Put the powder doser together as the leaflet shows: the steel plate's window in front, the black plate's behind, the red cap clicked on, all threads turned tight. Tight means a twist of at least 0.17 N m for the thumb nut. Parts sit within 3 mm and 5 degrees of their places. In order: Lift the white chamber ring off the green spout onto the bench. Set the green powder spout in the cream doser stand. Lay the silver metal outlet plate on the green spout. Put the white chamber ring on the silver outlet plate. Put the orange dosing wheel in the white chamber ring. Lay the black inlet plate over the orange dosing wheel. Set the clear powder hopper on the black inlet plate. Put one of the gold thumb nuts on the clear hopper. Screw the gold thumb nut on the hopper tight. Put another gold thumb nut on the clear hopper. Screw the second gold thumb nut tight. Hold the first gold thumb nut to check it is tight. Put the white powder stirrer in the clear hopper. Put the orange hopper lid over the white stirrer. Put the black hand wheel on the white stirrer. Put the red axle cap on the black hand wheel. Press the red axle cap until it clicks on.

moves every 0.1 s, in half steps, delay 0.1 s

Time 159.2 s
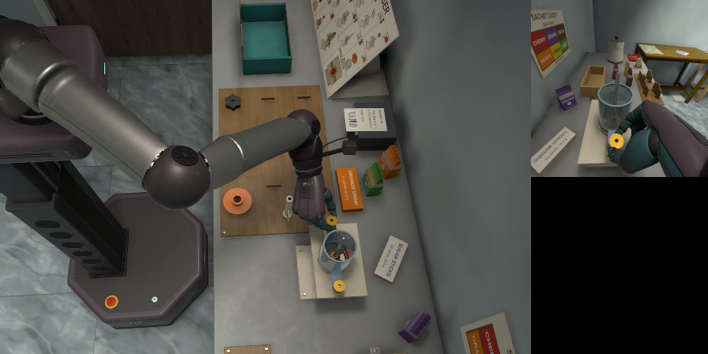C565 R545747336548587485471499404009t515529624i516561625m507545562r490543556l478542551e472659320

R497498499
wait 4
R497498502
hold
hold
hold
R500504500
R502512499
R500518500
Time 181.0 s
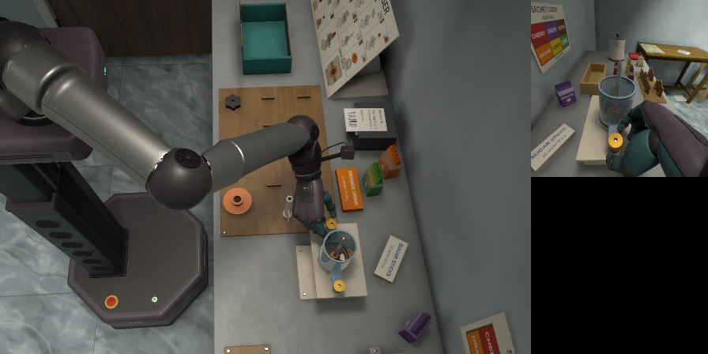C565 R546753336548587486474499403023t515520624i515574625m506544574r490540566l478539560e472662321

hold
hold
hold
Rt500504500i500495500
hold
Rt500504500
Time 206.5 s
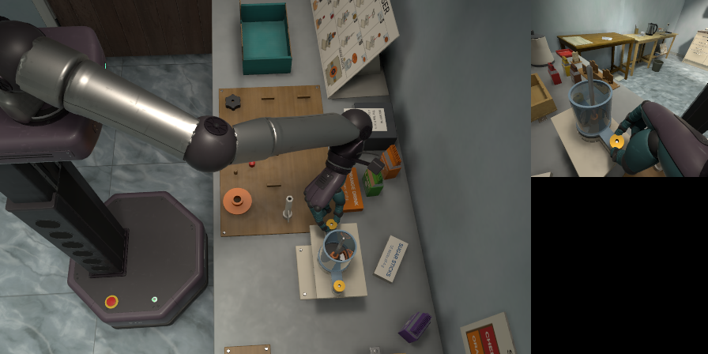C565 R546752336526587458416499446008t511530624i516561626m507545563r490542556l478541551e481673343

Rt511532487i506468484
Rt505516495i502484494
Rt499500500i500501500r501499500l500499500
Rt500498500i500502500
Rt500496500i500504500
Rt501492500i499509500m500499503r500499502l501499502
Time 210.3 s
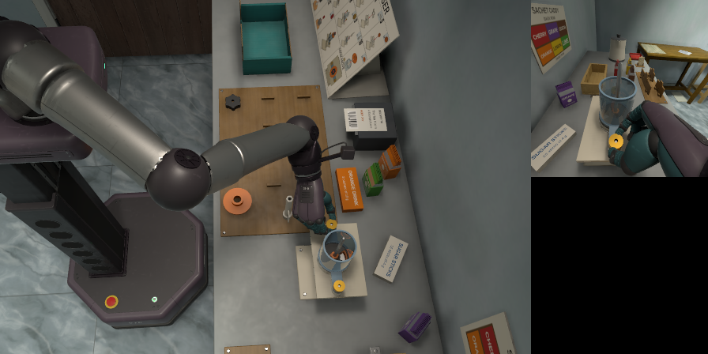C565 R546752336548586485473499404009t514529624i515563625m506543573r490540564l479539558e472662321

Ri506468485m500500497r500500497l501501498
R498498501500506500500m500500497l501501498
R498498501500514500500m500500497r500500497l500500498
R499498503500524500500m500500497l500500498
R499498503500532500500m500500497r500501497l500500498e514526529
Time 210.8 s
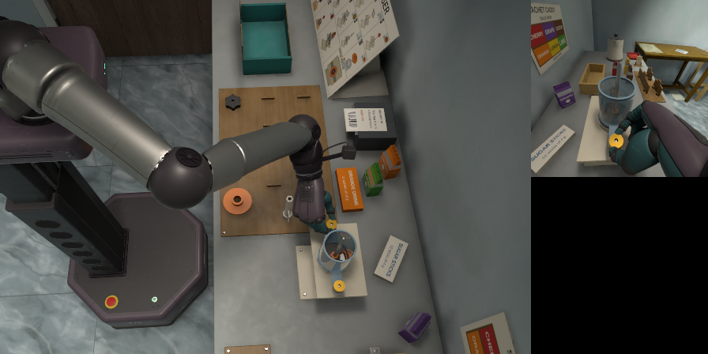C565 R546752336547587484469499405008t513530623i516563625m506544568r490540560l479540554e472663322

R498498504500536500500
R498498504500538500500t508531487i505468484m500500497r500501498l500501498
R498498504500538500500
R501500502500538500500
R503500501500538500500t509531487m500501498r500501499l500501499
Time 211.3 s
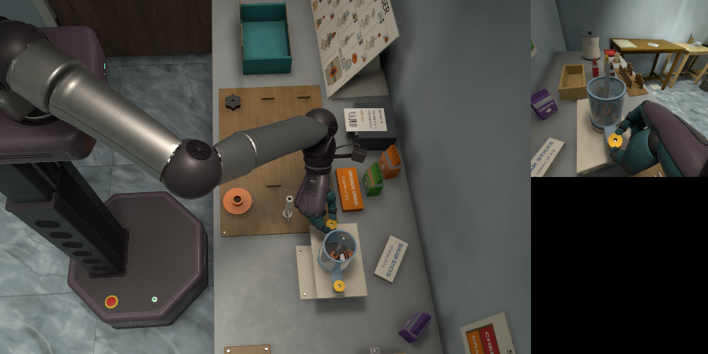C565 R546752337541587472445499416008t512531623i516562625m506544564r490541557l478541552e475667328

R503500501500538500500
R501500502500538500500t509528489i505472487r500502499
R501498502498538501500i505473488
R501498502500538500500t510530487i506470485
R501500502500538500500t510531487i506469485
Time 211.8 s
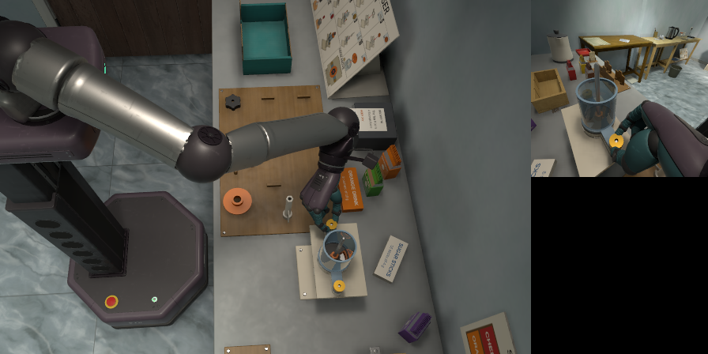C565 R546752336532587462424499435008t511531623i515562625m506545562r490543556l478542551e479671337

R499500503500526500500t511531487
Rt512531487
hold
R497498499499502498500
hold
Rt514530487
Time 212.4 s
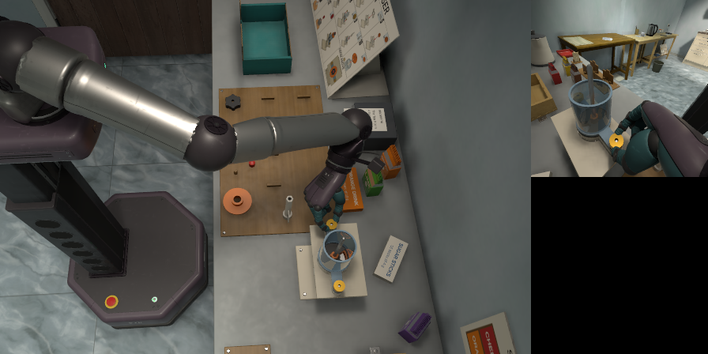C565 R546752337526587458416499446007t511532623i517562625m506545562r490543556l478542551e481674344

Rt511523492i503476490
Rt504508498i501491497
Rt500499500i501501500
Rt500497500i501503500
Rt500495500i500505500
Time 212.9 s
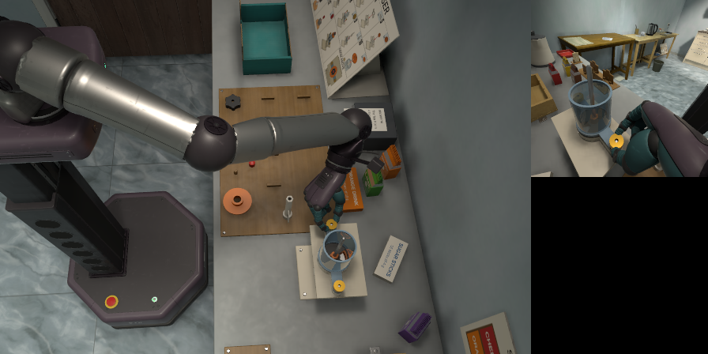C565 R546752337527586457416499446009t510531623i516564625m506545562r490543556l478542551e481674344

Rt503491501i499508500m500499505r500498504l501498502
Rt504493501i499507500m500499506r500499504l500499503
Rt504496501i499503500m500500506r500498507l501498506
R497496499m500500506l500499503
R492478498500496500500m500500506r500500504l501498503
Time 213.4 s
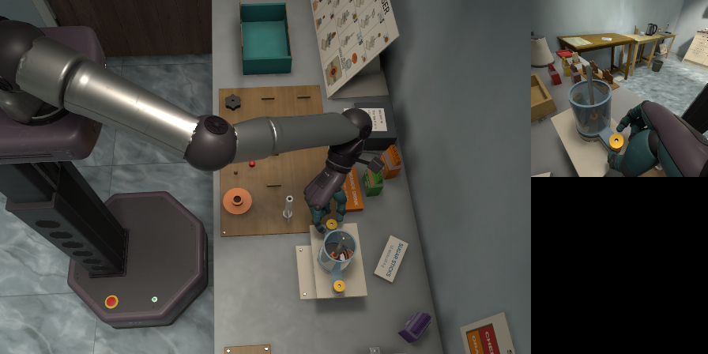C565 R546752337526586457416499446021t513522624i516572625m506544567r490541559l478541553e481674344

R486454492500488500500m500500502r500500502l501499503
R478422483500476500500m500500502r500500502
R472402475500466500500m500500502e474410407
R470398469500460500500t501500500m500500502r500500502l500500501e467398408
R471406466501456502500e459404413
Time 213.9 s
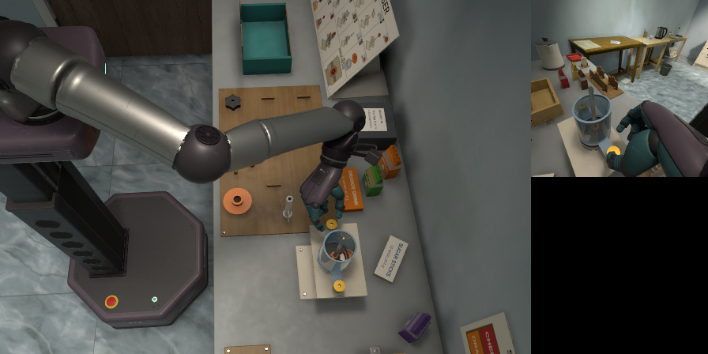C565 R544741335531586460422499437021t514522624i515572625m506543573r490541565l479539559e478665332

R476422463501454502500
R481434463500454500500
R483446463500454500500
R486454464498454501500
R488462463498454501500
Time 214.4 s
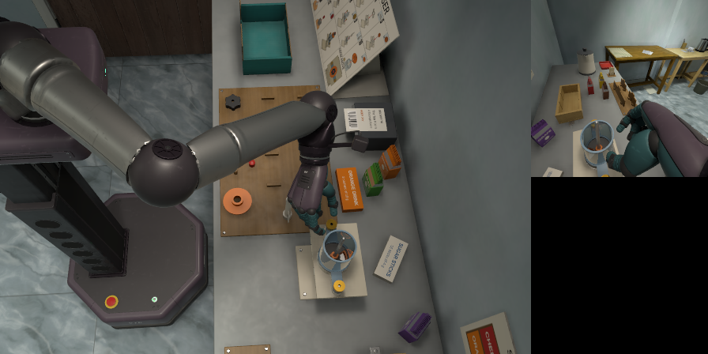C565 R539725327543586473448499415021t515522624i515572625m506543574r490541566l479539559e468646315

R491468464500454500500
R492476463500452500500
R495480464500452500500e434466450
R498484464500452500500
R499488466500454500500
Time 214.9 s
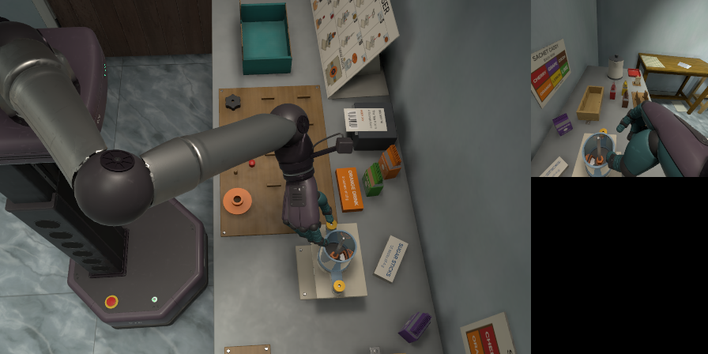C565 R538718320549587489480499402021t515522624i515572625m506543574r490541566l479539559e455636304

R500494465499454498500
R502498464499454498500
R503502466500454500500e436490465
R506504466502454499500
R505510469502452499500
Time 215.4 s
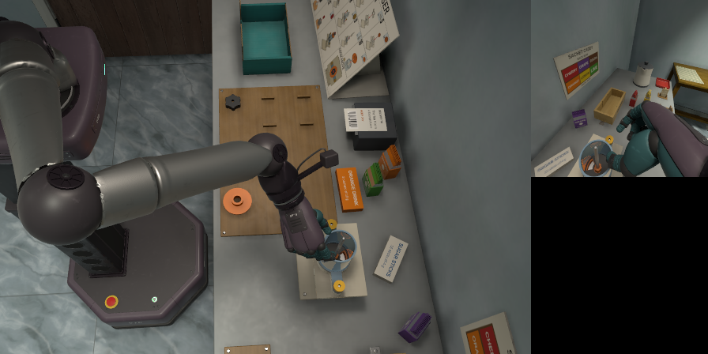C565 R539717313550587506515498401021t515522624i515572625m506543574r490541566l479539559e442631296

R507514468501452497500
R507518468499452498500
R510520469500454500500
R511524471500454500500
R514526473500454500500
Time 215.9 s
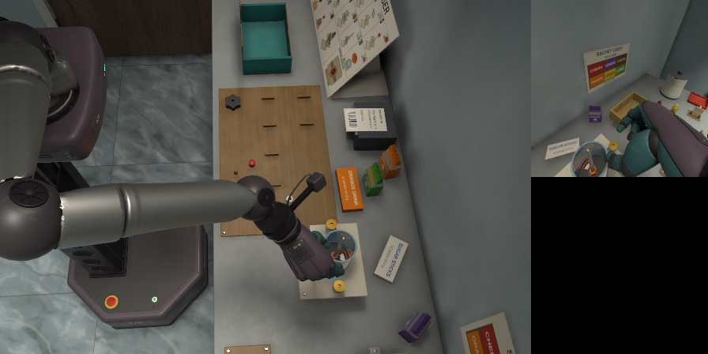C565 R541721307544587523548499412021t515522624i515572625m506543574r490541566l479539559e432631292

R513532474500454500500
R515536475500454500500
R515540478502454499500
R518544480501454497500
R518546483501454497500
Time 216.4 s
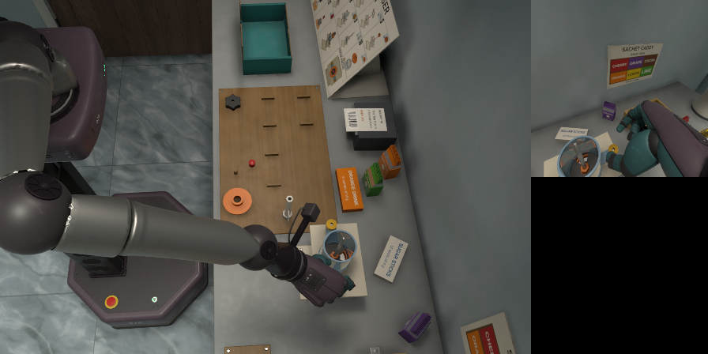C565 R544729301533587537575499434021t515522624i515572625m506543574r490541566l479539559e437629294

R518552487499454498500
R516556491500454500500
R514562496500456500500e563562528
R510556501500464500500
R506544506499474498500
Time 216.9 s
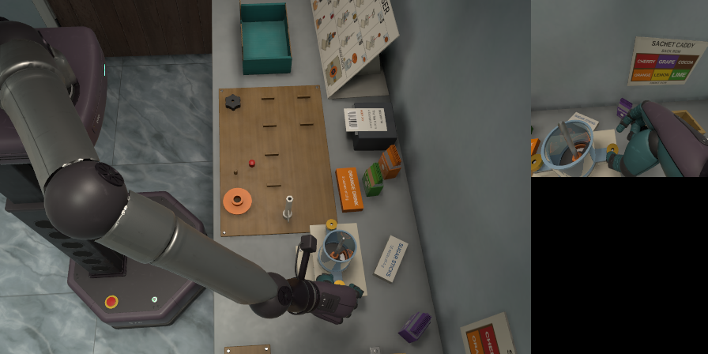C565 R548740298520586547593499463021t515522624i515572625m506543574r490541566l479539559e451636301

R501526506499486498500
hold
R499502503
hold
hold
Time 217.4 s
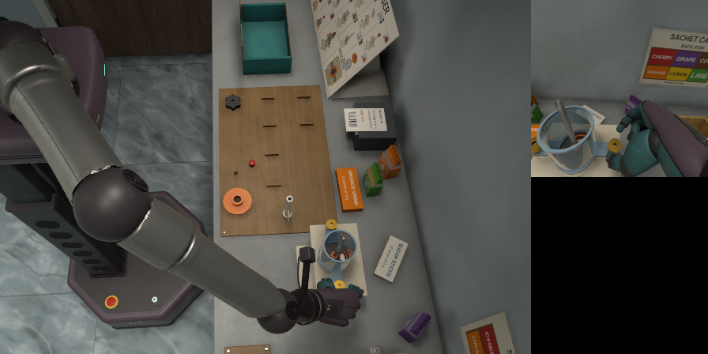C565 R548747299514586548597498475021t515522624i515572625m506543574r490541566l479539559e455643302

hold
hold
R498496504
hold
hold
R497498502
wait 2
R499520503
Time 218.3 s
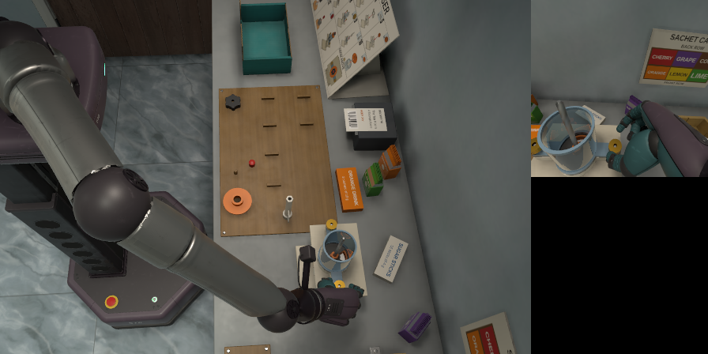C565 R549747299514586548597498474021t515522624i515572625m506543574r490541566l479539559e455643302

R499538503
R499540503
hold
hold
hold
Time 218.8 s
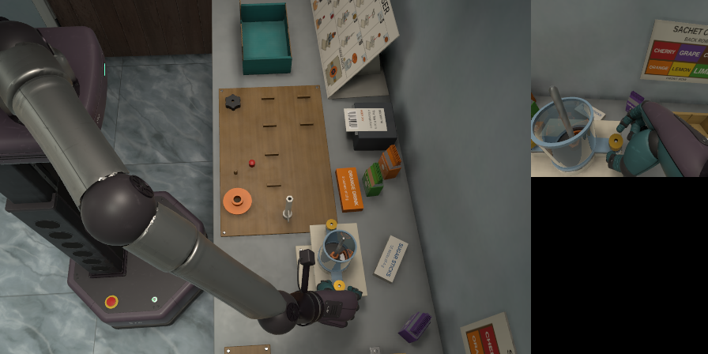C565 R549752299514586548597498475021t515522624i515572625m506543574r490541566l479539559e455648302

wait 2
R498498501t500504500i500496500
hold
Rt500504500i500496500
Rt500504500i500496500
Ri500496500
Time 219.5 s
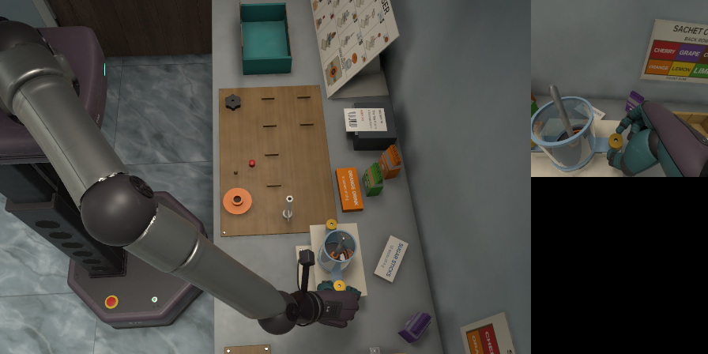C565 R549752299514586548597498474016t515525624i516568625m506543574r490541566l479539559e455648302

Rt500503500i500496500
Rt500499500i500496500
Rt500505499i500495499
Rt501518495i502482494m500500498r500500498l500501498
Rt503531488i505471487m500500497r500500497l501500497
Rt504534486i506469485m500500497
Rt504534486i506468485m500500497r500500497l501500497
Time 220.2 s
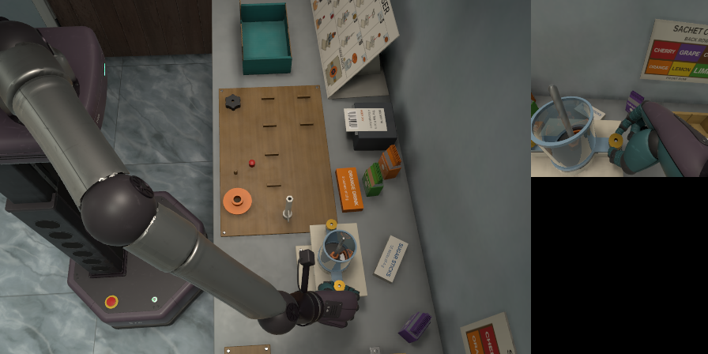C565 R549752299514586548597498474010t515529624i515563625m506544572r490541565l479539558e455648302

Rt503530488i505471487m500500497r500500497
R499496503500506500500t502522492i504479492m500500497l500500498
R498498504500512500500t501517495i502484495m500500497r499500497l500500498
R498496504500524500500t502520494i502480493m500500497l500500498
R496498505500532500500t503524492i503477491m500500497r500500497l500501498
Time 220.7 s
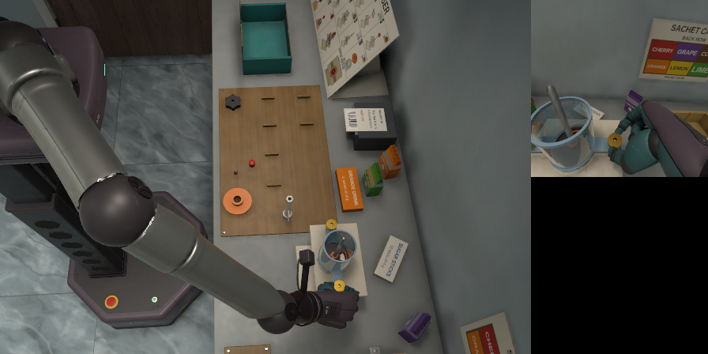C565 R549752299516586548596498472009t515529624i517563625m506544568r490541561l479539554e455648302

R495498503500538500500t504528490i504474489m500500497r500501497
R495498503500540500500t504526490i503476490m500500497l500501499
R496498505500540500500t504527490i503474489m500501498l500501499
R494500506500540500500t505530488i504472487m500501498r500501499
R494500506500542500500t507532487i506470486l500501499
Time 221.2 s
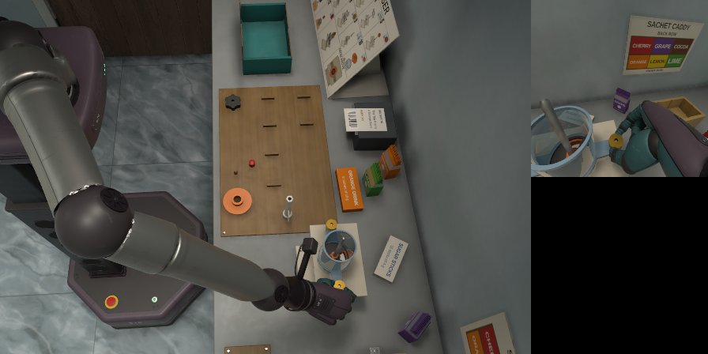C565 R549752299527586542585499448008t513530624i515562625m506544563r490541557l479540552e447648297

R495500503500542500500t508532486i506469485r500501499
R495498503500542500500r499501499
R495498503499542498500t510531486e457584493
R495498503499542498500t511531487i505468484
R497498502499542498500e485562506
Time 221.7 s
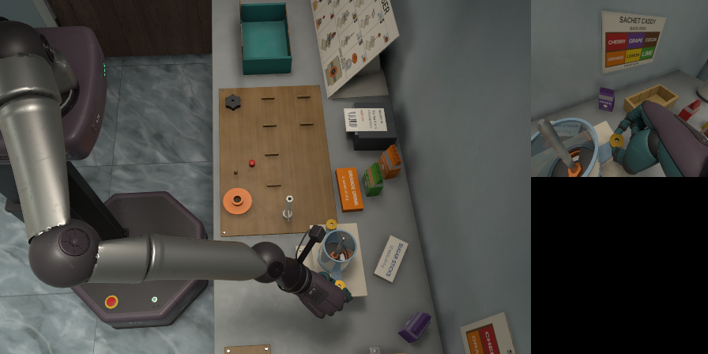C565 R548752300538587533566499425007t509532623i517563625m506545562r490543556l478541551e434664291

R497498502499542498500t514530487
R497498502499540498500
R497498502499530498500
Rt517530487
hold
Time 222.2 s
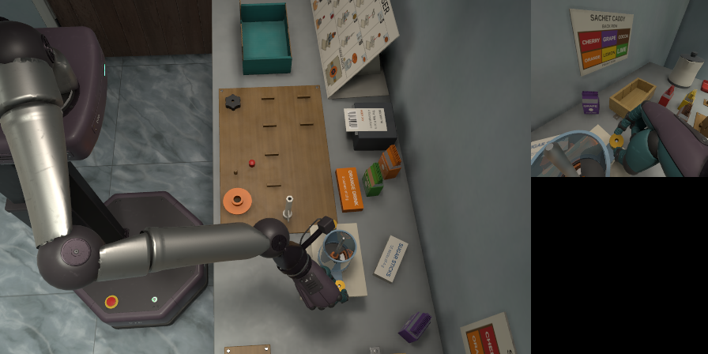C565 R548752300546586521544499410006t507533622i517563625m506545562r489543556l478541551e432673292

Rt519530487
hold
Rt513524491i503477490
Rt501509497i501494498
Rt495500499i501504501
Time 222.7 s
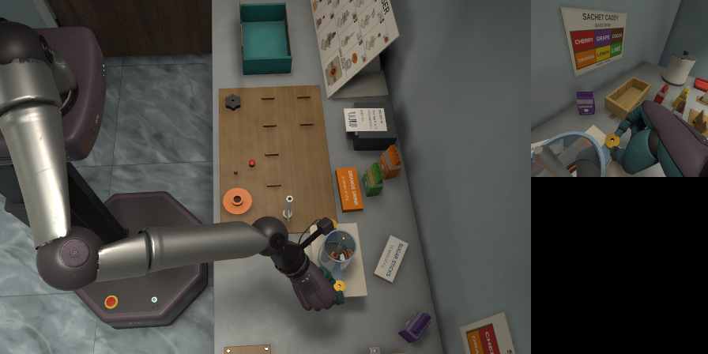C565 R547752299547586519539499408006t512532623i516559624m506545562r489543556l478541551e432674292

Rt496498499i501506501
Rt498496500i501507501
R500500504t504492501i500510500m500499505r500500503l500500503
Rt507491502i499506500m500499506r500499504l500499503e498506501
Rt506494501i498503500m500500506r501498507l501498506
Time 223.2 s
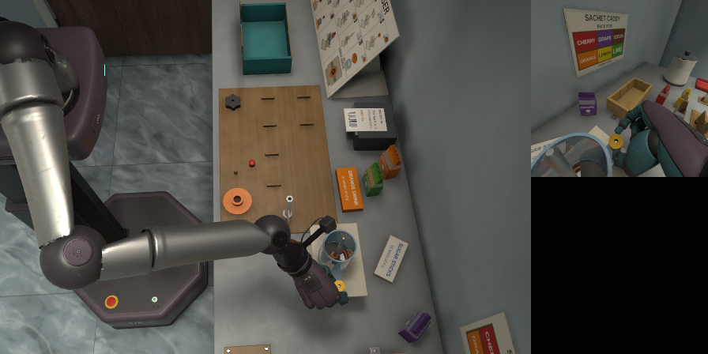C565 R548752300547586519539499408015t508527623i517568625m506544563r489543556l478541551e433674293

R497498502500498500500t504498501m500500506r500499505l501499505
R498498501500486500500t502501500m500500506r500500502l500499502
R500498500500474500500r500500502l500500502
R501498497500464500500r500500502l500500502
R501498497500458500500e498458489
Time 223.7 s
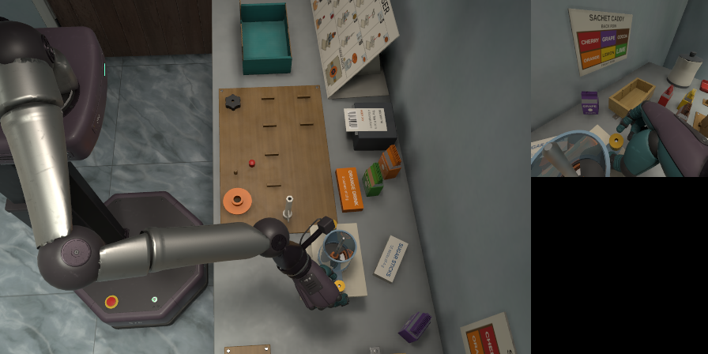C565 R548752300546586522545499411021t515522624i515571625m506544573r490541563l478540557e432673292

R499498498500454500500m500500501r500500502
R499498498500452500500l501499501
R500498500500452500500r500499501
R502498499500454500500
R502496499500458500500
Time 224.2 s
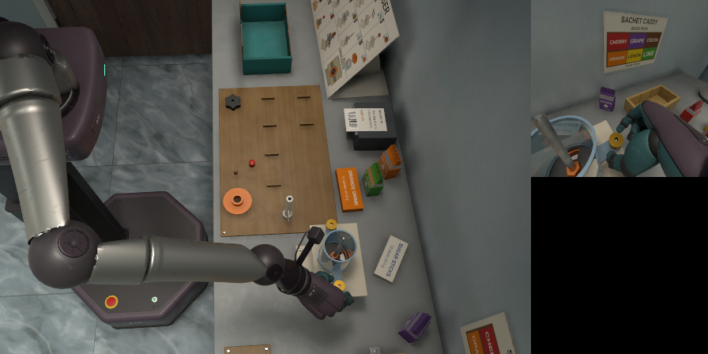C565 R548753300537586534569499428020t515522624i515571625m507544574r490541566l479539559e435661291

R501492497499466498500
R501492497499478498500
R497494499
hold
hold
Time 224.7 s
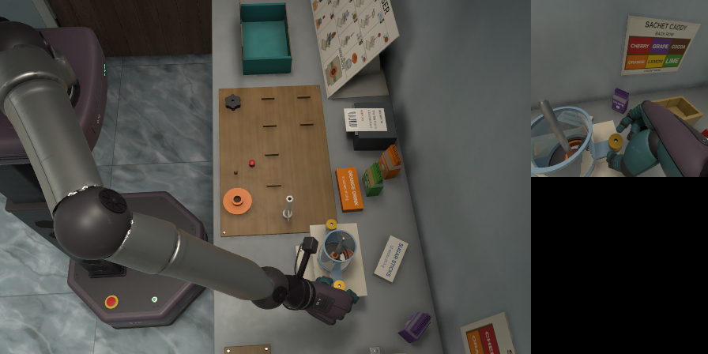C565 R549752299527586542586498448020t515522624i515571625m507544574r490540566l479539560e448647297

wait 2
Rt501504500i500495500
hold
Rt500504500i500495500
Rt500503500i500494500
Rt500503500i500495500
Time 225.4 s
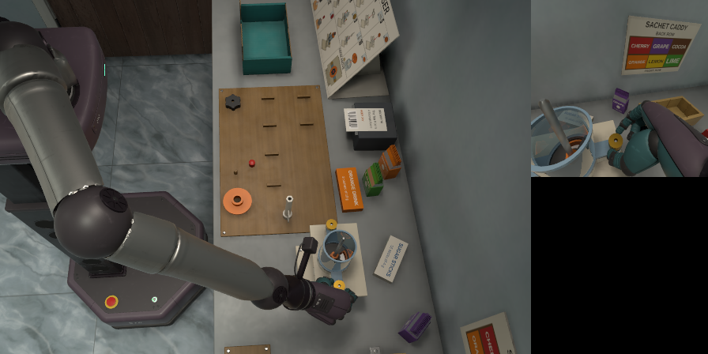C565 R549752299527586542586498449014t515526624i515567626m507544574r490540566l479539560e448647297

Rt500503500i500494500
Rt500504500i500499499
Rt500506499i501492498m500500499
Rt502519494i504479492m500500497r500500497l500501498
Rt503530487i506468485l501500497
Rt503533485i506466483m500500497r500500497
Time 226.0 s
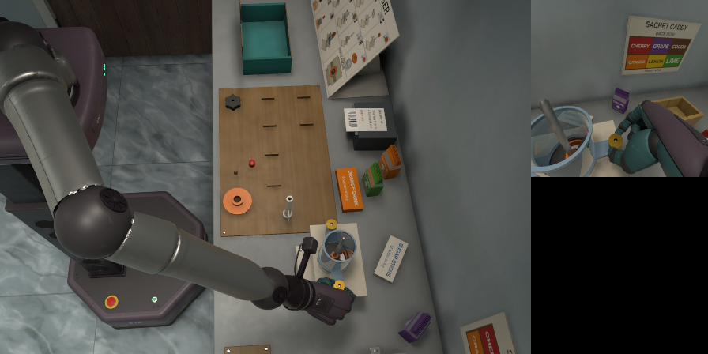C565 R549752299527586542586498449009t516529624i516562625m507544573r490540565l479539559e448647297

Rt503533486i506466483m500500497r500500497l501500497
Rm500500497r500500497
R498498504500506500500m500500497l500500498
R496500505500512500500m500500497r500500497l500500498
R494502506500522500500
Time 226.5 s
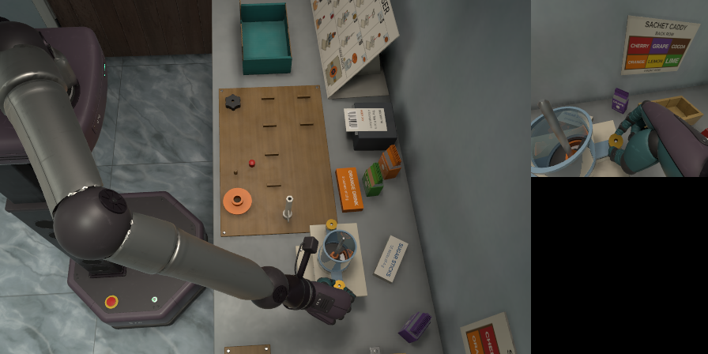C565 R549752299528587542585498447008t515530624i515561625m507544568r490540561l479539555e448647297

R494502506501530502500m500500497r500501497l500501498e422584462
R494500506501536502500
R494500506500538500500t506532486m500500497l500501498
R495500503499538498500
R495500503499540498500m500501498r500501499l500501499
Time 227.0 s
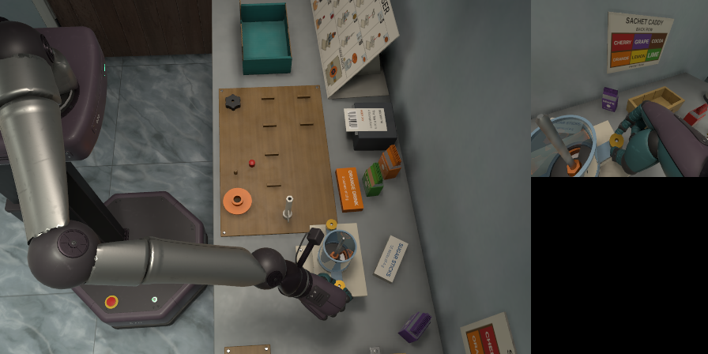C565 R548752300536587535571499429007t512531623i516562626m507544564r490541557l479540552e434663291

R495500503500540500500
R495500503500542500500e489560513
R494500501500540500500t512530487r499501499l500501499
R494500501499540498500
R494500501497528499500
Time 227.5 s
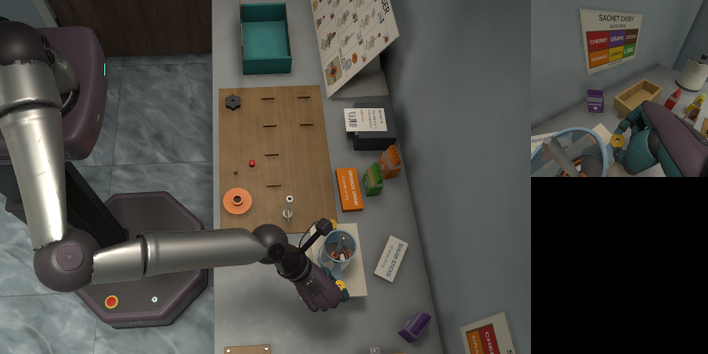C565 R549752300544586524549500413006t508533622i517563626m507545563r490542556l478541551e429677292

Rt516529488r500501500
R495500499
hold
Rt518529487
Rt514522492i503473488
Rt505508498i500490497
Rt500499500i500501500
Rt500497500i499503500
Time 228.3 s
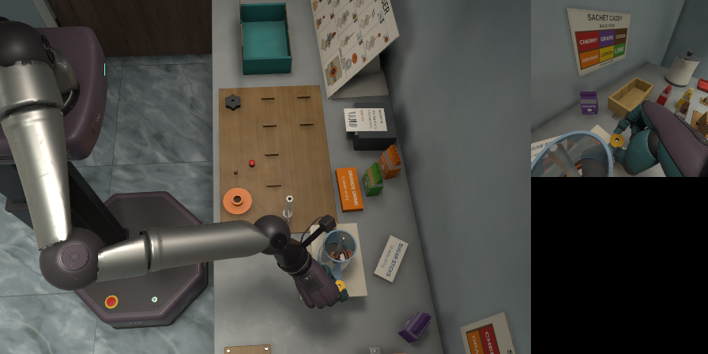C565 R548752300546586520541499409007t507533622i518564626m507545563r490543556l478542551e430680293

Rt500495500i500505500
Rt504490501i499509499m500499505r500498503l501498504
Rt506490502i498507499m500499506r500497504l500499503
Rt506494502i498503499m500500506r500499505l501498506
R497496502t504499501m499500506r500499503
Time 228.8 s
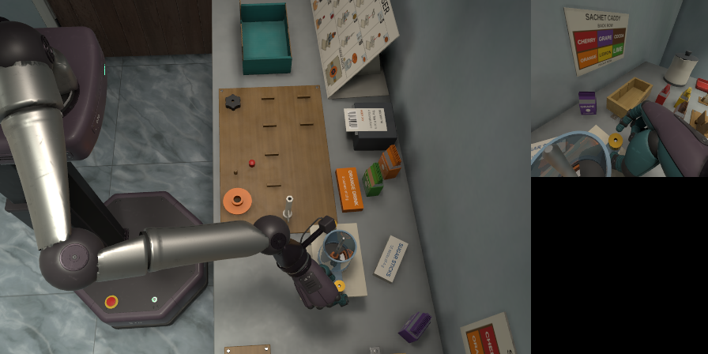C565 R548752300546587519540499408022t512522624i516573625m507544568r490540559l478540554e430680294

R480490502501502497500m499500505r500500502l500499502
R461484504502506496500r500500502l500500502
R434480522504512491500t501500500m500500502r500500502e435520487
R423480538505514488500r500500502
R439486538504512491500r500500502l501500502e458496487
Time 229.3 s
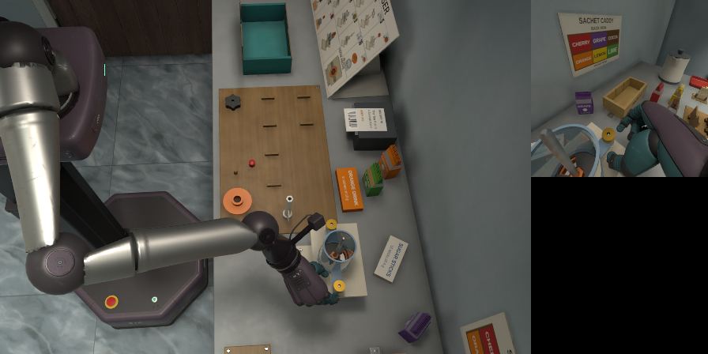C565 R541750301550585518536499407021t514522624i515572625m506544573r490540563l478539558e425680292

R466490522m500500501r500500502e503444482
Rr500500502e542404480
Re555394487
Re562390496
Re569392506
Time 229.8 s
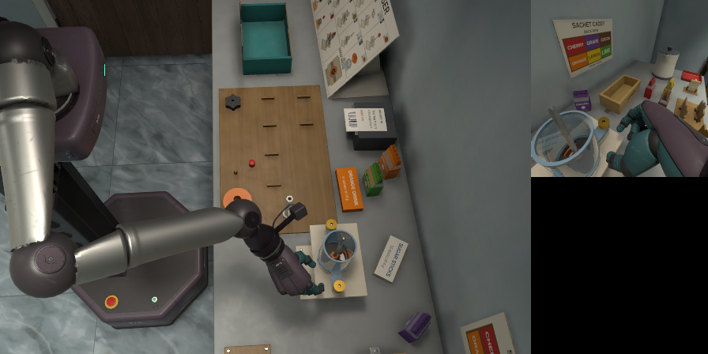C565 R536749305553583517532499405021t515522624i515572625m506544574r490540566l479539560e424671289

Re572396516
hold
R498498501
hold
hold
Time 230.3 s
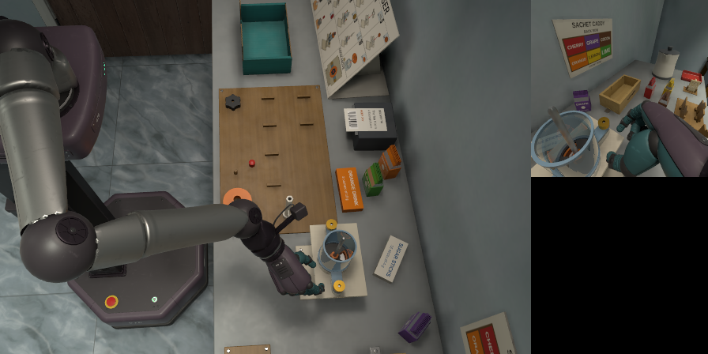C565 R536749305553583517532499405021t515522624i515572625m506544574r490540566l479539560e435653291

Re574412540
Re641348596
Re647348614
Re606404603
Re571442582
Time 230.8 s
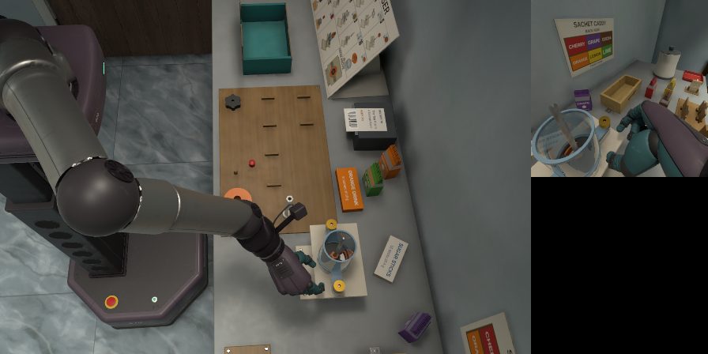C565 R536749305553583517533499406021t515522624i515572625m506544574r490540566l479539560e452636302

Re563456577
R486496513501504497500t500501500i500499500e555468570
R466498545502510492500t501511498i501489498m500500498r500500499l500500499e537484548
R443498577504518486500t500502500i500498500m501500500r500500501l500499500
R432500602504522484500t501514497i501487497m500500498r500500499l500500499
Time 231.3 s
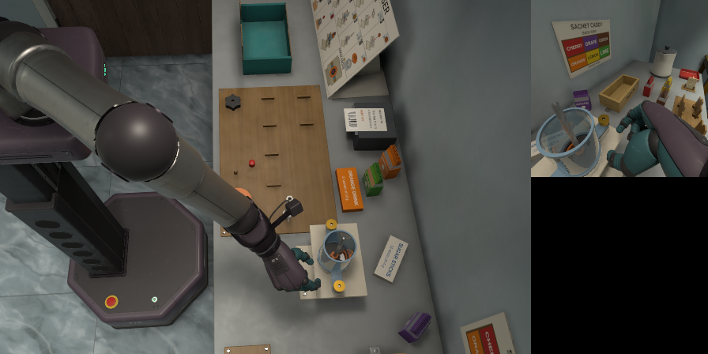C565 R534748307555582517530499405018t515524624i516570625m506544574r490540566l479539559e465626317

R434502610505522481500t500500501i499500500m500500501r500500501l500500501
R439506614503522482500t501510498i501489498m500500498r500500498l500501498
R445508616502522480500t499493502i499506502m500500502r500500501l500500501
R446508617503522482500
R450506617502520483500r500500501e540572537
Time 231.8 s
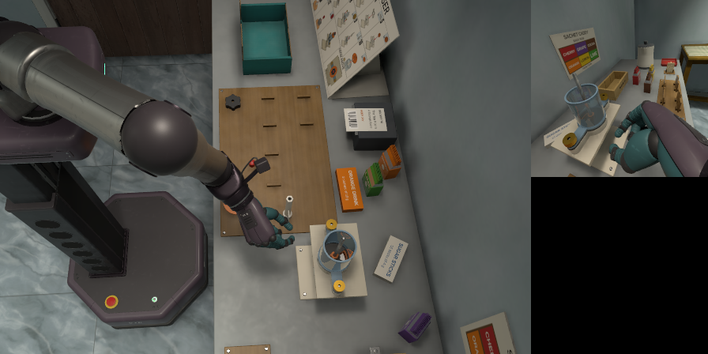C565 R520749332569572508513499401007t515531623i516563624m507543573r490540565l478539559e471632322

R454504612502518483500
R462504601501514486500
R470504580500510488500i500501500
R479502556500508493500
R489500529
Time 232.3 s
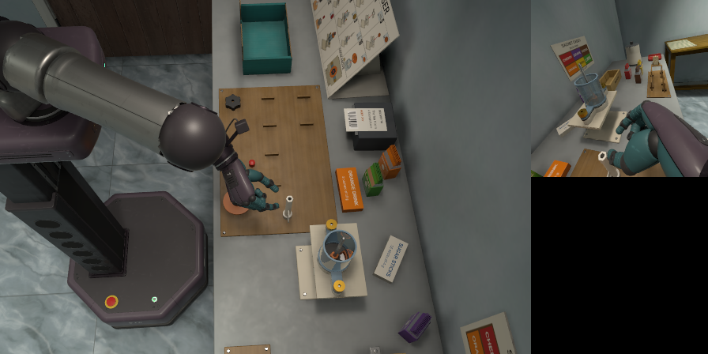C565 R512750353576565500501499400016t514525625i515568625m507544575r490540566l478539560e479647331

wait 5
R499500498
hold
hold
hold
R512510497500496500500
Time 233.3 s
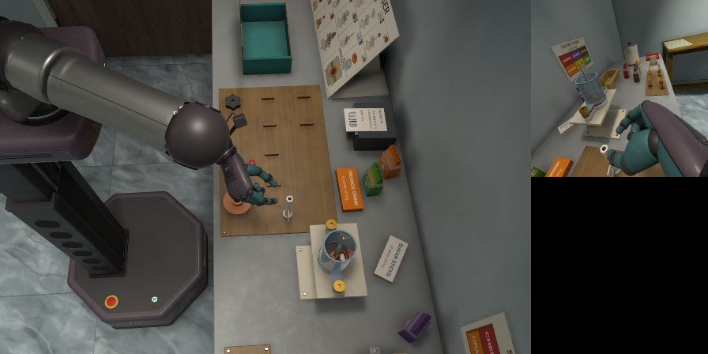C565 R512750355577564499500499400016t514525625i515568625m507544575r490540566l478539560e480649333

R529524497500492500500
R542538496500490500500
R544546500500492500500
R535546500
R526540501
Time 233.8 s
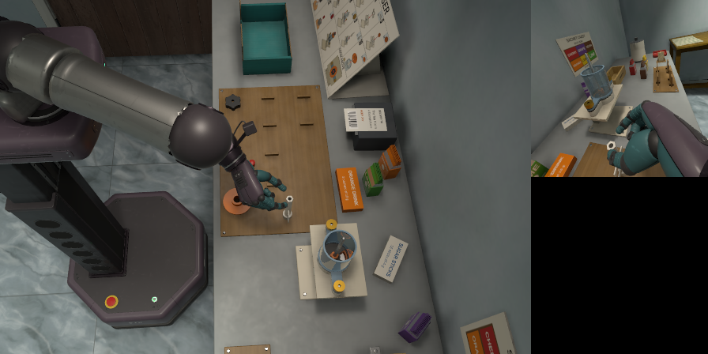C565 R519756355577564503504499400016t514525625i515568625m507544575r490540566l478539560e480652334

R513526499
R504512500
hold
Rt501506500i500495500
hold
